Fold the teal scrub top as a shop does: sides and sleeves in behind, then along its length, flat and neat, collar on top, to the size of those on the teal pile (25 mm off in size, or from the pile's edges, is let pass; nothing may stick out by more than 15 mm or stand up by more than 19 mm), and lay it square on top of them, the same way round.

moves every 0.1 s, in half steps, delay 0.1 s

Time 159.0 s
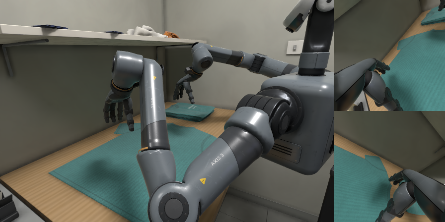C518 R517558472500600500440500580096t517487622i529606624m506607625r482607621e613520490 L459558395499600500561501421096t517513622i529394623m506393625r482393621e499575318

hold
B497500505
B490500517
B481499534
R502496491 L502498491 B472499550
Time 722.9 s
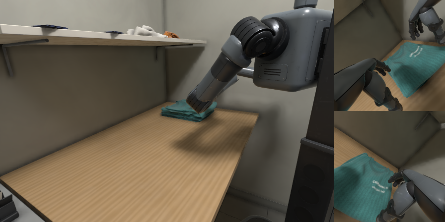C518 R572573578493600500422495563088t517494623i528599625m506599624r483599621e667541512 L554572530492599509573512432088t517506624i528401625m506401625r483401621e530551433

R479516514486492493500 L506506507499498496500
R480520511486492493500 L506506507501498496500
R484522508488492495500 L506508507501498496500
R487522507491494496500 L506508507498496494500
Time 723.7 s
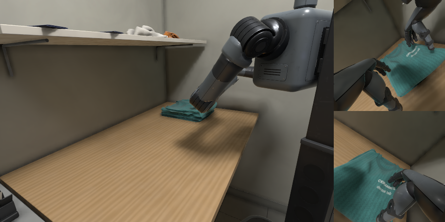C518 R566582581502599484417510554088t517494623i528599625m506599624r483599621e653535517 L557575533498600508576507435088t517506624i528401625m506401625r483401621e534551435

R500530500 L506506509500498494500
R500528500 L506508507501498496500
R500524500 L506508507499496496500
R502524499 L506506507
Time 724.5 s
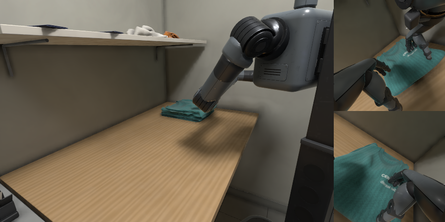C518 R566593581502599484417511555088t517494623i528599625m506599624r483599621e650537515 L560578536504600507578501438088t517506624i528401625m506401625r483401621e537552437

L502502501499500498500
hold
L500500500
hold
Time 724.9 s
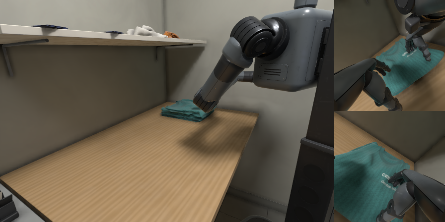C518 R566594581502599484417511555088t517494623i528599625m506599624r483599621e650538515 L560578536505600507579500438088t517506624i528401625m506401625r483401621e538552438

hold
R500494500
R500490500 L500500500499500498500
R500486500 L500502500
R500482500 L501502502
R500480500 L501504502499500498500
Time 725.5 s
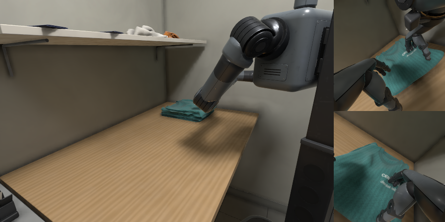C518 R566593581502599484417511555088t517494623i528599625m506599624r483599621e650537515 L560578536506600507579499438088t517506624i528401625m506401625r483401621e538552437

R500482500 L500504500
R499482498 L500504500501500498500
R501480498 L498506501501500498500
R513478493 L498508501499500496500
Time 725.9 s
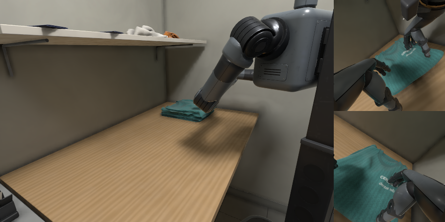C518 R566589581502599484417511555088t517494623i528599625m506599624r483599621e651537515 L560579537508599507579498438088t517506624i528401625m506401625r483401621e538552437

R524478488501500502500 L500508500
R536480480 L502508499
R545484474501500502500 L502510499501500498500
R544490472501500502500 L500512500
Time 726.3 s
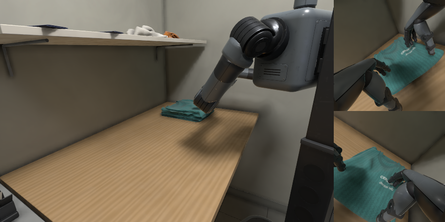C518 R571584579501599485417510555088t517494623i528599625m506599624r483599621e658538515 L560581537509599506579496438088t517506624i528401625m506401625r483401621e538552437

R541496475501500502500 L500512500499500498500
R541506475 L500514500
R541512477500500500500 L500514500
R536516478501500502500 L500514500
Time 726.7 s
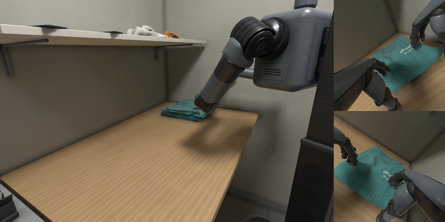C518 R580583573500599486417508555088t517494623i528599625m506599624r483599621e670542511 L560584537511599506578495438088t517506624i528401625m506401625r483401621e539553436

R528518482 L500514500499500498500
R518518489 L500514500
R507518496 L500514500e493498498
R502518499 L500516500
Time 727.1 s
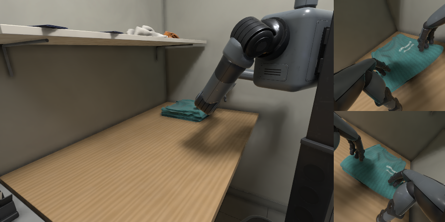C518 R586587569499599486417507555088t517494623i528599625m506599624r483599621e677544506 L560587537512599506578494438088t517506624i528401625m506401625r483401621e539553435

R499518498 L498516501
R499516498 L499516498
R500514500 L499516498
R500514500 L500516500
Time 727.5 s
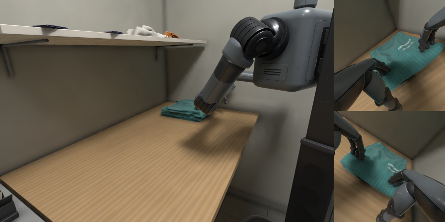C518 R587591569499599486417507555088t517494623i528599625m506599624r483599621e677545506 L560591537512599506578494438088t517506624i528401625m506401625r483401621e538553435

R500514500 L500514500
R500514500 L500512500
R499510498 L500510500
R499506498 L500506500
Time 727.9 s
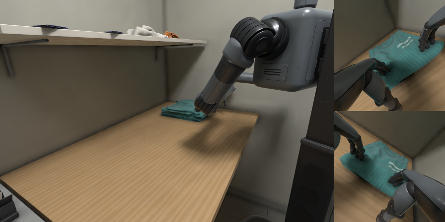C518 R587594569499599486417507555088t517494623i528599625m506599624r483599621e676546505 L560594537512599506578494438088t517506624i528401625m506401625r483401621e539554434

hold
Rr500500501
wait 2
R500494500 L500494500
R500488500 L500488500
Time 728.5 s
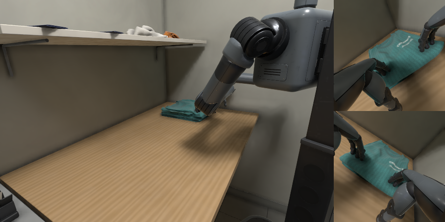C518 R587595569499599486417507555088t517494623i528599625m506599624r483599621e676546505 L560595537512599506578494438088t517506624i528401625m506401625r483401621e539554434

R500484500 L500484500
R500482500 L500482500
R500478500 L500478500
R500474500 L500474500
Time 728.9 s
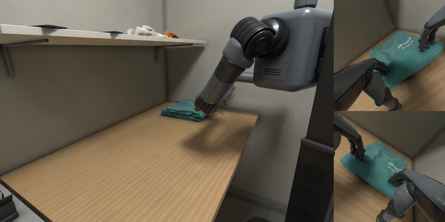C518 R587592569499599486417507555088t517494623i528599625m506599624r483599622e676545505 L560591537512599506578494438088t517506624i528401625m506401625r483401621e539554435

R500472500e507488511 L500472500
R500470500 L500470500
R500470500502502501500 L499470496501500502500
R498468501504502501500 L497468495501502504500
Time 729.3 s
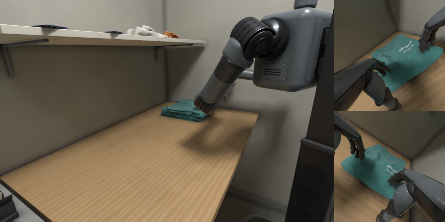C518 R587586569499599486417507555088t517494623i528599625m506599624r483599622e678543507 L560586537512599506578494438088t517506624i528401625m506401625r483401621e538553436

R499468502507504502500 L494468491500502508500
R497466503509506504500 L493468489499502511500
R498470501511506503500 L492470486499500513500
R498470501513506503500 L492470486499500513500e486492502
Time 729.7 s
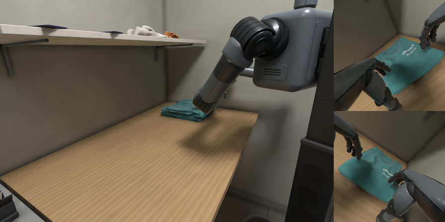C518 R586579569497600491418503558088t517494623i528599625m506599624r483599622e679543507 L559579535507600506578499437088t517506624i528401625m506401625r483401621e537552436

R496472501513506503500 L492472486499502513500e484490502
R496474501513506503500 L492474486499502511500
R496478501511506503500 L492480486499502511500
R498482501509504504500 L495484489498502509500
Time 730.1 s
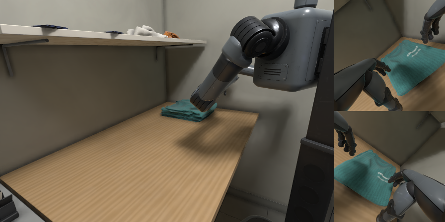C518 R586573570495600501421495561088t517494623i528599625m506599624r483599622e681543506 L557573532498600506577506437088t517506624i528401625m506401625r483401621e534551436

L498490494499502504500
R500498500
R500500500
hold
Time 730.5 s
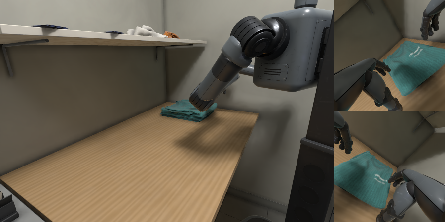C518 R585570570493600505422491562088t517494623i528599625m506599624r483599622e682544505 L556570530494600506576509436088t517506624i528401625m506401625r483401621e533550436

B499500500
B491500499
B476500496
B461500493
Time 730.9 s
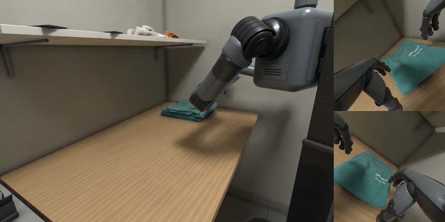C518 R586571569493600505422492563088t517494623i528599625m506599624r483599622e682544504 L557571529494600505576508436088t517506624i528401625m506401625r483401621e534550435

B452500491
B449501490
B454501491
B466500495
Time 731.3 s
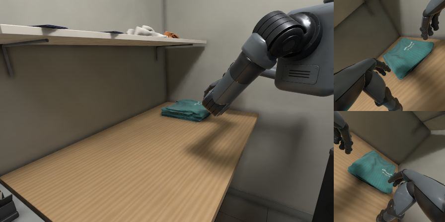C518 R602570550493600506424491565088t517494623i528599625m506599624r483599622e694544486 L571570511494600506574509433088t517506624i528401625m506401625r483401621e544550420

B483500500
hold
hold
hold
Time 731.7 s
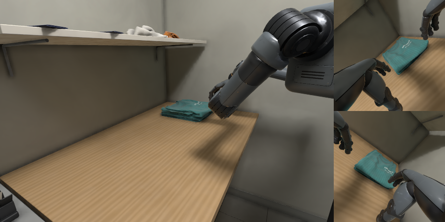C518 R605570546493600506425491565088t517494623i528599625m506599624r483599622e699544477 L574570507494600506574508433088t517506624i528401625m506401625r483401621e549550413

hold
hold
hold
hold
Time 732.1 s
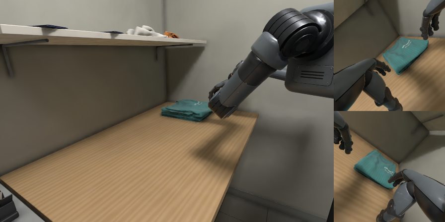C518 R605570545493600506424491565088t517494623i528599625m506599624r483599622e699544477 L574570506494600506574509433088t517506624i528401625m506401625r483401621e549550413

hold
hold
hold
hold
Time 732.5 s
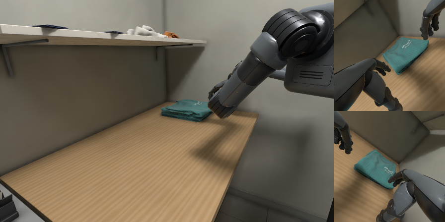C518 R605570546493600505424491565088t517494623i528599625m506599624r483599622e699544477 L574570507494600506574508433088t517506624i528401625m506401625r483401621e549550413

hold
hold
hold
hold
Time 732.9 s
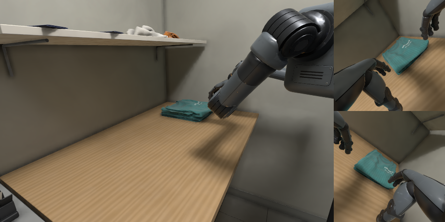C518 R605570546493600506424491565088t517494623i528599625m506599624r483599622e699544477 L574570507494600506574508433088t517506624i528401625m506401625r483401621e549550413

hold
hold
hold
hold
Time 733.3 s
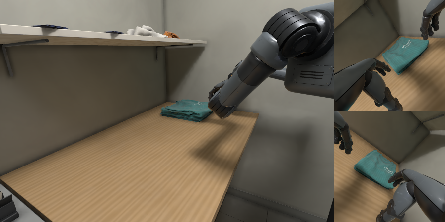C518 R605570546493600506424491565088t517494623i528599625m506599624r483599622e699544477 L574570507494600506574508433088t517506624i528401625m506401625r483401621e549550413

hold
hold
hold
hold
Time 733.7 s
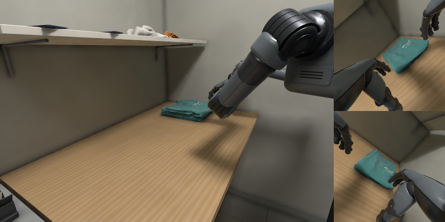C518 R605570546493600506424491565088t517494623i528599625m506599624r483599622e699544477 L574570507494600506574508433088t517506624i528401625m506401625r483401621e549550413

done
